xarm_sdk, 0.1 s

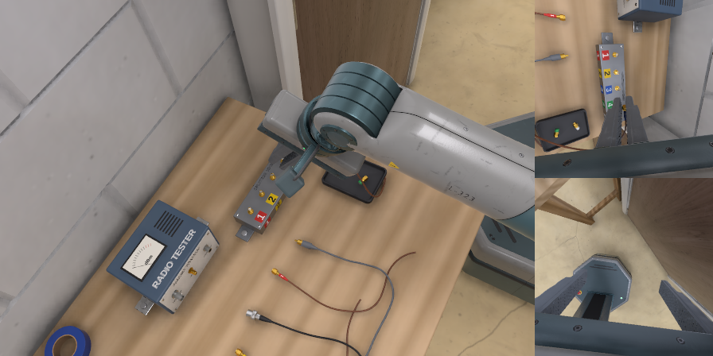R 416 -150 1090, 0 0 -100, 0 -100 0, 128. L 778 80 967, 29 -41 -87, 69 -54 48, 8. Camera 807 448 1562, 0 -50 -87, -96 24 -14
right.set_servo_cartesian([415.5, -150.4, 1090.5, 179.9, 0.1, 0.0])
right.set_gripper_position(850)
left.set_servo_cartesian([777.9, 79.9, 967.5, 150.8, 7.2, 47.8])
left.set_gripper_position(55)

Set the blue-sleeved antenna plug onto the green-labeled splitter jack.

right.set_servo_cartesian([415.5, -150.5, 1090.4, 180.0, 0.1, 0.0])
left.set_servo_cartesian([774.3, 66.0, 961.5, 160.4, 20.2, 65.6])
left.set_gripper_position(1)
